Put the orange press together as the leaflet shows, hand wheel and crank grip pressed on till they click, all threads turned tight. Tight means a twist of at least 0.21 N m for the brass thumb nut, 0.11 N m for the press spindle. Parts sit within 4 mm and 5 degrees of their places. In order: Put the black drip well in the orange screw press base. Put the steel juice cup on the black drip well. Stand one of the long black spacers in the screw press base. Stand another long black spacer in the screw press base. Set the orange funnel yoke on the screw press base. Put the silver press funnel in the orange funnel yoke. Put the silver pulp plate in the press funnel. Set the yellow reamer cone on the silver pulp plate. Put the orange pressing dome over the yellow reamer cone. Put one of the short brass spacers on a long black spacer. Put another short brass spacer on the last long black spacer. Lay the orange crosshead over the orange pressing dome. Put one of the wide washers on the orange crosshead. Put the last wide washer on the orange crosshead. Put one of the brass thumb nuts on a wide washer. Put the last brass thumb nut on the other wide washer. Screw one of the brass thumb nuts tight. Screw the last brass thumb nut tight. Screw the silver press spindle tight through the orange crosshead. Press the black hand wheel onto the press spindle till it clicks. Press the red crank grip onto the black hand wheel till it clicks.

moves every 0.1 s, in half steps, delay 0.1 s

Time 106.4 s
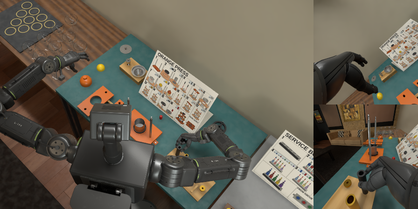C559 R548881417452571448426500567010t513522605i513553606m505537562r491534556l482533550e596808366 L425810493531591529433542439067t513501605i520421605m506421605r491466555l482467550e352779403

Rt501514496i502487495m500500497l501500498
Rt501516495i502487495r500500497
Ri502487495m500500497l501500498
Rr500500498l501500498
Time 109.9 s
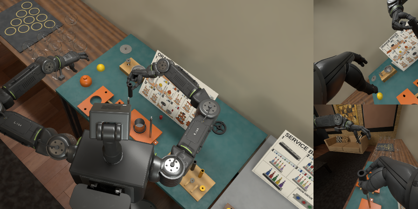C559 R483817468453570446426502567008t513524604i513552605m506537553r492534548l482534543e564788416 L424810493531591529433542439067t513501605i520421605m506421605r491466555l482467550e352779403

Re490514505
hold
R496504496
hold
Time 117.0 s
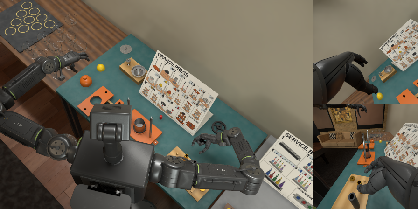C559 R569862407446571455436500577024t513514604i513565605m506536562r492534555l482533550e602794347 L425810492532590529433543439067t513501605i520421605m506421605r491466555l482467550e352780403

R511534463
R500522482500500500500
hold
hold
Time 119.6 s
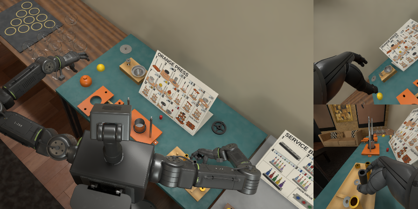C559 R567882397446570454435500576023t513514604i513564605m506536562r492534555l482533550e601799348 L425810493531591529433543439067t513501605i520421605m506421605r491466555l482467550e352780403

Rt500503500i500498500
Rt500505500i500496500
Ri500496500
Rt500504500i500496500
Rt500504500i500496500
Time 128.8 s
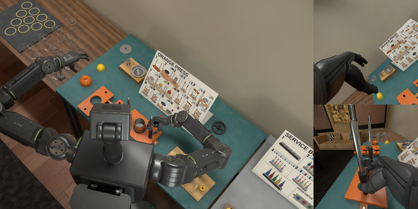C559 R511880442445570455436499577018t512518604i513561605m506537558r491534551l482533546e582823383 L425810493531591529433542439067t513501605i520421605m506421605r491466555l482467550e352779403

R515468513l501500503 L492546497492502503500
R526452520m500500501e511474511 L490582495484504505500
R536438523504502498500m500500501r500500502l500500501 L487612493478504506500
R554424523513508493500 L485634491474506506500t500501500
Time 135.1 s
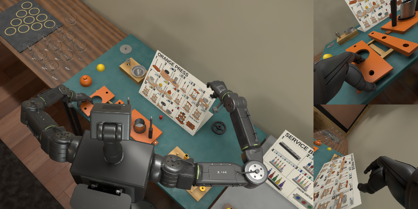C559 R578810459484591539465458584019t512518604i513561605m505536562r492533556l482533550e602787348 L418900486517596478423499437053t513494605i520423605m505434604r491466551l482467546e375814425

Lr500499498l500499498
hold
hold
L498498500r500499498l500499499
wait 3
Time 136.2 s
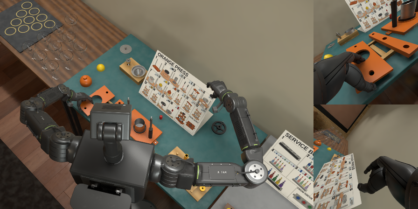C559 R578810459484591539465458584019t512518604i513561605m505536562r492533556l482533550e602787348 L418898487517596478423499437052t513493605i520424605m505434604r492464547l482465543e374812425

L496458496
Lt501478498i499516500m500512497r500499500
L498488498
hold
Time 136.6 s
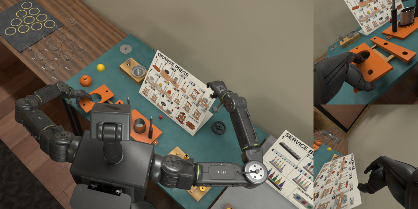C559 R578810459484591539465458584019t512518604i513561605m505536562r492533556l482533550e602787348 L418891487517596478423499437050t513491604i520424605m505434605r492464547l482465543e371808424

hold
hold
L498498498502500496500
hold
hold
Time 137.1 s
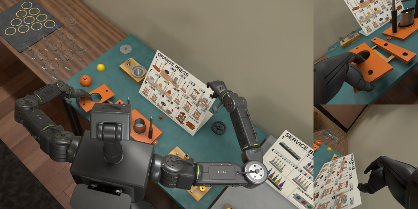C559 R578810459484591539465458584019t512518604i513561605m505536562r492533556l482533550e602787348 L418891487517596478423499437050t513492604i520424606m505434605r492464547l482465543e371808423

hold
L508480497502504498500
L520458496502508498500
L536424497502514498500
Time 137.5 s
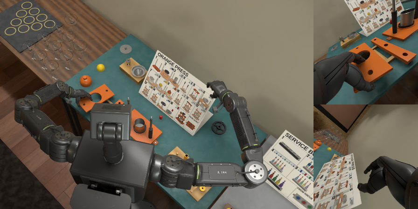C559 R578810459484591539465458584019t512518604i513561605m505536562r492533556l482533550e602787348 L418890487518596478422500437050t513492604i520424606m505434605r492464547l482465543e371808423

L548400496502518496500e502454522
L560380495501520494500
L564370493501522494500
L567366488501522494500
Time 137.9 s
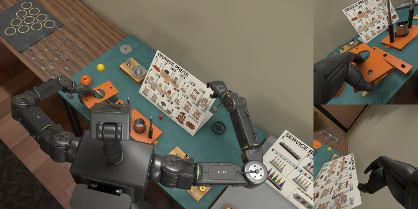C559 R578810459484591539465458584019t512518604i513561605m505536562r492533556l482533550e602787348 L425878487517596478418501443050t513492604i520424606m505434605r492464547l482465543e369801424

L569364482502522496500
L570366474500520496500e512452521
L571368464500520496500e512452519
L572372454500518496500e514448521
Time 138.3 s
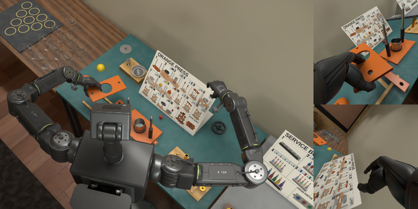C559 R578810459484591539465458584019t512518604i513561605m505536562r492533556l482533550e602787348 L435858485516596476412503453050t513492604i520424606m505434605r492464547l482465543e368793425

L574376445499516494500
L575382437499516494500
L578390429499516494500
L583408417499522494500
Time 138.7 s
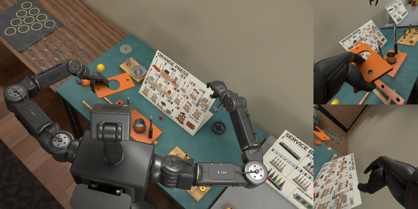C559 R578810459484591539465458584019t512518604i513561605m505536562r492533556l482533550e602787348 L447839478515596475408504461050t512492604i520424606m505434605r492464547l482465543e367786425

L588426404499526494500
L593450394499532494500
L597468387499534492500e548486542
L599484385499534492500e558490549
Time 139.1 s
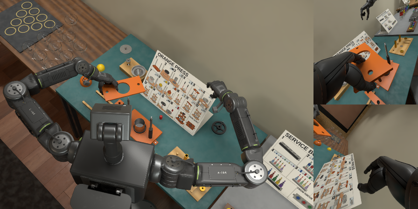C559 R578810459484591539465458584019t512518604i513561605m505536562r492533556l482533550e602787349 L460826465513595473404505472050t512492604i520424606m505434605r492464547l482465543e369782427

L601494385499532492500e569492554
L599500387497530492500e579492557
L595506391497528492500e583498557
L580506409497524494500
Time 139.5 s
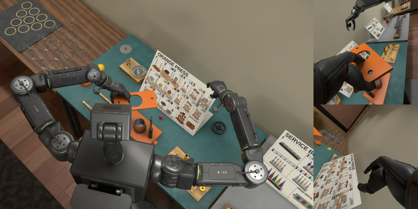C559 R578810459484591539465458584019t512518604i513561605m505536562r492533556l482533550e602787349 L476825448511595471401508489050t512492604i520424606m505434605r492464547l482465543e376780433

L564506428499518494500
L540504452
hold
hold
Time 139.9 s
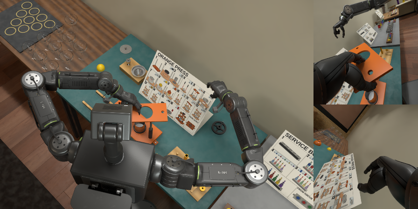C559 R578810459484591539465458584019t512518604i513561605m505536562r492533556l482533550e602787349 L487826436509595469400509500050t512492604i520424606m505434605r492464547l482465543e384779438

hold
hold
L498498498498500498500
hold
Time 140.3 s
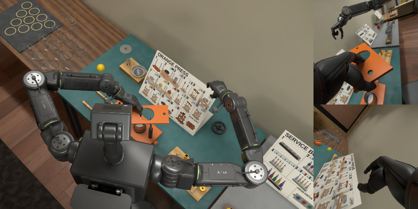C559 R578810459484591539465458584019t512518604i513561605m505536562r492533556l482533550e602787349 L488826435509595469401510500050t512492604i520424606m505434605r492464547l482465543e385780439

hold
hold
hold
B501505494
B504513484
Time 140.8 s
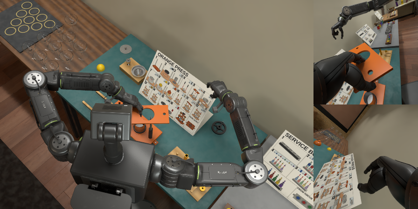C559 R578810459484591539465458584019t512518604i513561605m505536562r492533556l482533550e602787349 L488826435509594468400510500050t512492604i520424606m505434605r492464547l482465543e385780439

B507523471
B509532461
R480494498 B511541451
L488498495 B514548442
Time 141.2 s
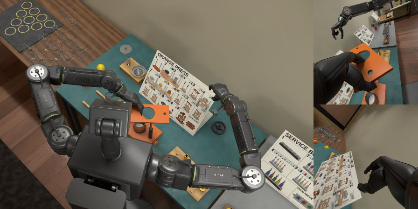C559 R580810455486591540472458586019t512518604i513561605m505536562r492533556l482533550e594787343 L488826438507594468401510508050t512492604i520424606m505434605r492464547l482465543e383780449

B517554433
B519559427
B521563422
B522566419
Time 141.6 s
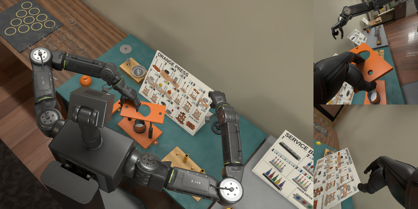C559 R578809444494591542488458590019t512518604i513561605m505536562r492533556l482533550e572787331 L485826444501594467404510526050t512492604i520424606m505434605r492464547l482465543e385780475

B523567418
B522566419
B521565420
B519561425
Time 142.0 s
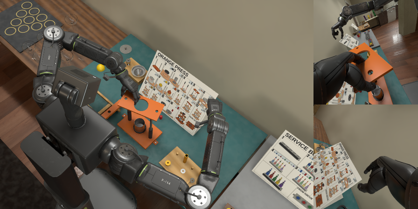C559 R574809435505591541509458590019t512518604i513561605m505536562r492533556l482533550e543786323 L483826456493594467413510547050t512492604i520424606m505434605r492464547l482465543e395779507

B517555432
B513547441
L521504492500500500500 B511540449
R522514498 L520506498 B510532459
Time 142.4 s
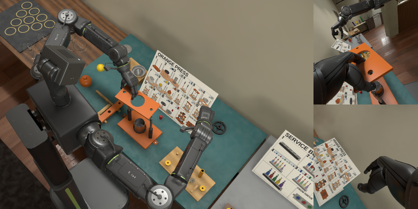C559 R566808424514591540527458587019t512518604i513561605m505536562r492533556l482533550e515786321 L482825463488595470424511564050t512492604i520424606m505434605r492464547l482465543e412778531

B507523471
B503514483
hold
hold
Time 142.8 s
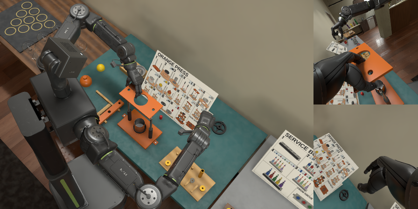C559 R567810420516591539535458584019t512518604i513561605m505536562r492533556l482533550e505787324 L486826466484594471430510571050t512492604i520424606m505434605r492464547l482465543e419779541

hold
hold
hold
hold
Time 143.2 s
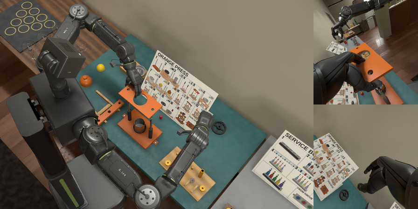C559 R567810420516591539535458584019t512518604i513561605m505536562r492533556l482533550e505787324 L486826466484594471430510571050t512492604i520424606m505434605r492464547l482465543e419780541

hold
hold
hold
L500516498
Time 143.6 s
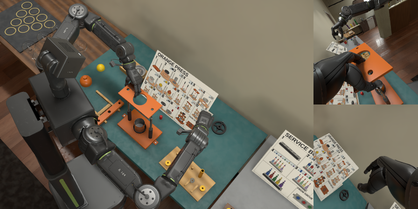C559 R566809420516591539535458584019t512518604i513561605m505536562r492533556l482533550e505787324 L485826467485594471430511571050t512492604i520424606m505434605r492464547l482465543e419780541

L498536502
L496562504
L497576506
L498576504t502476497i499515500m499511497
